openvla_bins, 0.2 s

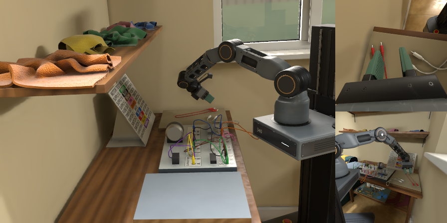R 225 -73 1993, 73 49 47, 30 38 -87, 34. Base. Camera 676, -6 -95 -31

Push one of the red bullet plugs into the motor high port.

139 133 160 119 122 108 93 128 128 128
